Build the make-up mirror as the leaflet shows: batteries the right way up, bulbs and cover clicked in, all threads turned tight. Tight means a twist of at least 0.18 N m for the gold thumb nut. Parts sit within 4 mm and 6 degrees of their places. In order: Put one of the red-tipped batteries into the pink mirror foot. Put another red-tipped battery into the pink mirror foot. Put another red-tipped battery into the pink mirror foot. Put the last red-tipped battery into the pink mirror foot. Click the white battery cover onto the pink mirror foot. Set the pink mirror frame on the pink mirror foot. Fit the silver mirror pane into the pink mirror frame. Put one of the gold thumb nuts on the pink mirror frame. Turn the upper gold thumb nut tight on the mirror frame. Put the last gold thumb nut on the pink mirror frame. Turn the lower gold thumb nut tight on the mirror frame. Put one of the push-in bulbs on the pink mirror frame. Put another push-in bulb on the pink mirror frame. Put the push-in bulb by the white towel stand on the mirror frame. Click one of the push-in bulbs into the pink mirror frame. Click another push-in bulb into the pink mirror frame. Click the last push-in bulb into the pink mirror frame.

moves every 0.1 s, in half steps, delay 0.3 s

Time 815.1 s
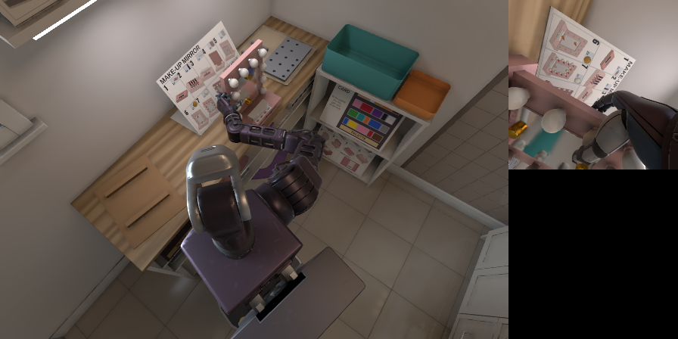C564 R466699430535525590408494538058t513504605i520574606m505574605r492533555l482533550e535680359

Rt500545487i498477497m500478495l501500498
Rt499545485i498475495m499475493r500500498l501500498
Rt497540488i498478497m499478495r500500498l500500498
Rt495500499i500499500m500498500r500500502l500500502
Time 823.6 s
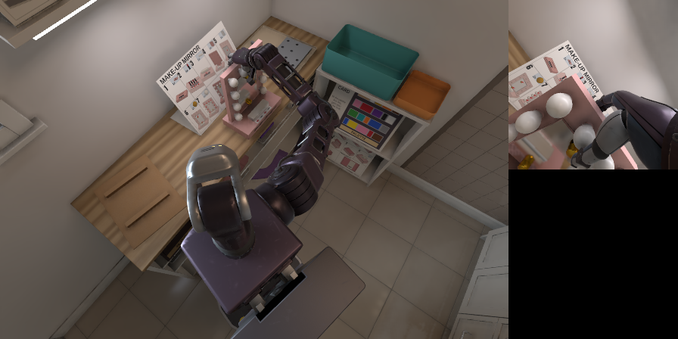C564 R477678444495593535419475553073t512496604i520582605m505582605r492534555l482533550e540661369

R531498541
R534500545t500506500i500494500m500495500
R529500537t500506501i500498501m500499500
R520498526t501520501i499491501m500491500r500500498l500500499
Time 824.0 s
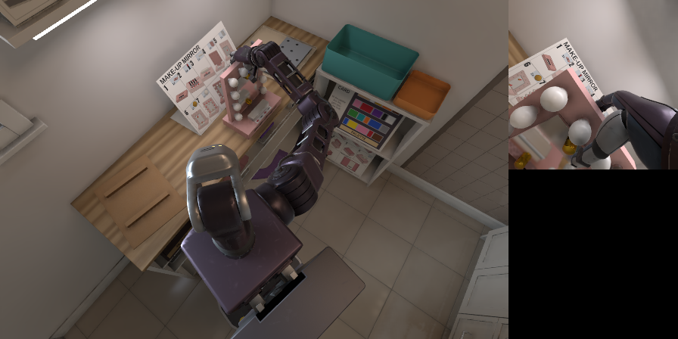C564 R480678448495593535419475553073t512497604i520582605m505581606r492534555l482533550e539659370

R511496513t500504500i500497500m500495500r500499500l500501500
Rt499496499i500503499r500500501l500500501
Rt498503500i499500500m500497499r500500501l500500501
Rt500525499i499490501m500489498r500501498l500500498
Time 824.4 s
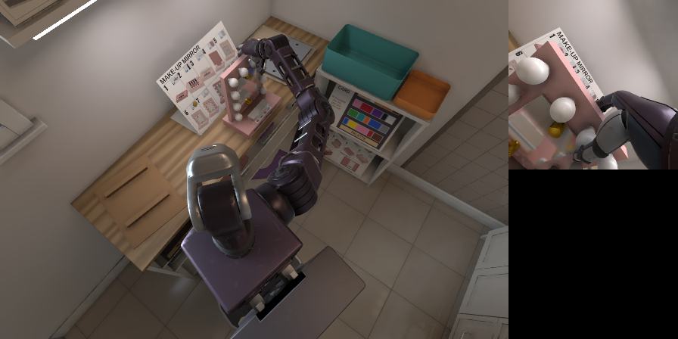C564 R485678456494594535419475553060t514504606i520578606m505575606r492534554l482533549e536658372

Rt502542492i499479500m500480495r500500497l501500498
Rt502547488i499477499m499477494l501500498
Rt502547486i499479498m499476493r500500498l501500498
Rt501547485m499476493r500500498
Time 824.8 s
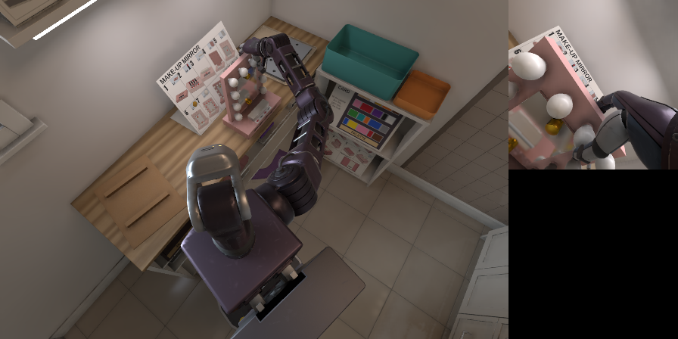C564 R486678456495593535419476553058t515504605i519576606m505573605r492534554l482533549e536658372

Rr500500498l500500498
Rr500500498l500500498
Rt501546486i500483498m500477493r500500498
Rt499540490i500487499m500481495r500500498l500501498
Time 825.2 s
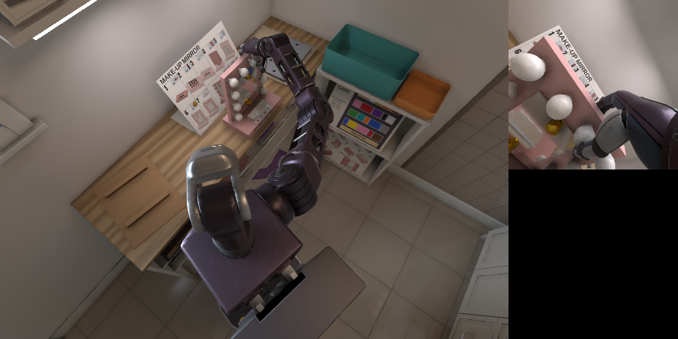C564 R486678456495594535419476553054t515505605i519571606m505571605r492534550l482533546e536657372

Rt497503499i501499499m501500500r500500504l500500503
Rt497504499i501499500m500499500r500500504
Rt496501499i501503500m500504500
Rt496495500i500510500m499511500r500500502
Rt496493500i500511500m499512500r500500502l500500501
Rm500507500l500500502
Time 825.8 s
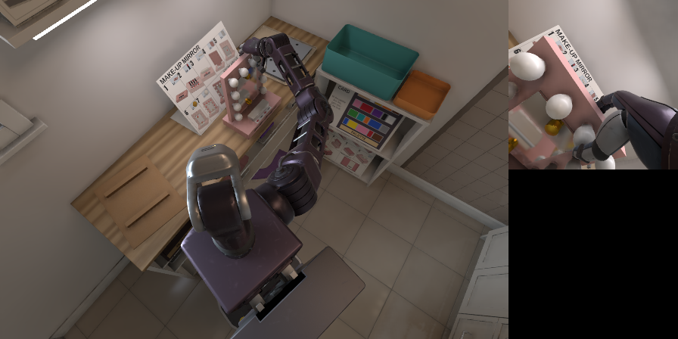C564 R486678456495593535419476553058t514503604i520574605m506573605r492534553l482533548e536658372

Rt501498500i500501500m500501500
Ri500498500m500498500
hold
Ri500499500
hold
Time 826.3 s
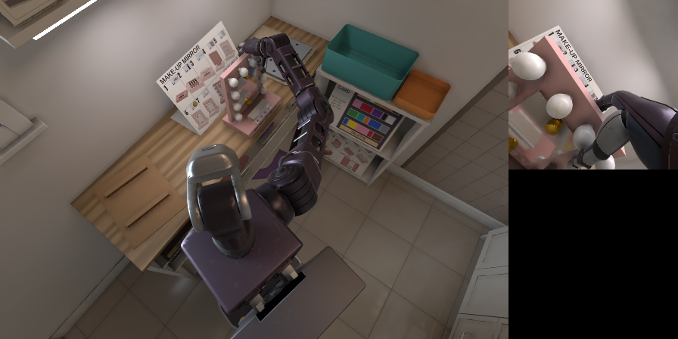C564 R486678456495593535419475553073t512497604i520582605m505582605r492534555l482533550e536658372

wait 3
R495476492
R493452483
R498440476
R511438467
R538454455e564474479
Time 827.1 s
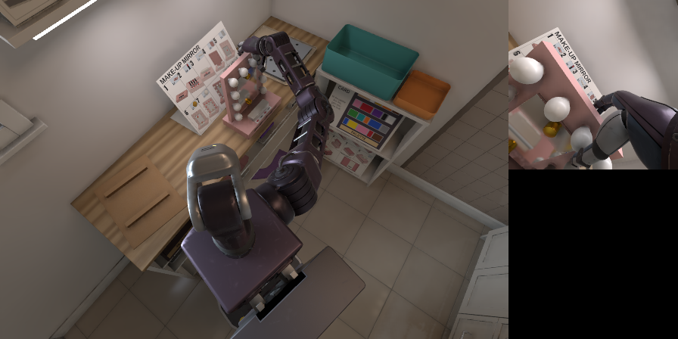C564 R485673455495593535419475553072t512497604i520582605m505582605r492534555l482533550e537656372

R559472445
R556484448
R539488463
R518494479
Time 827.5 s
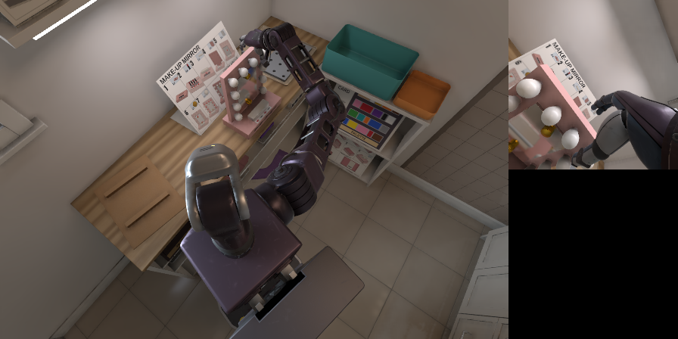C564 R492664447495593536419475553072t512497604i520582605m505582605r492534555l482533550e549651368

hold
hold
R498500500
hold
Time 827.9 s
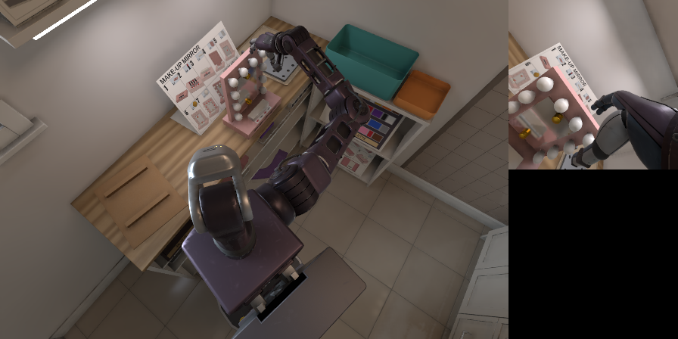C564 R497662442495593536419475553072t512497604i520582605m505582605r492534555l482533550e556647364

hold
hold
hold
hold
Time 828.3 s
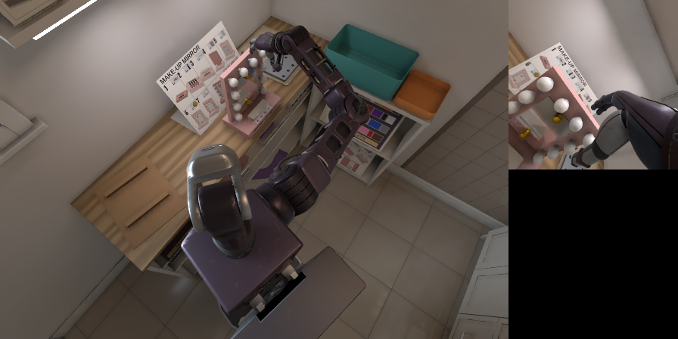C564 R497662442495593535419475553072t512497604i520582605m505582605r492534555l482533550e556647364

hold
hold
hold
hold
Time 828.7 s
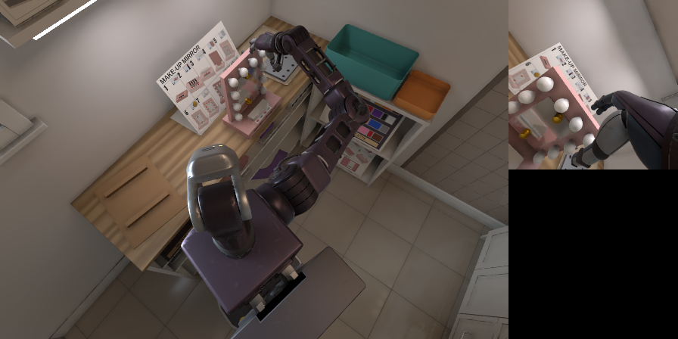C564 R497662442495593535419475553072t512497604i520582605m505582605r492534555l482533550e556647364

hold
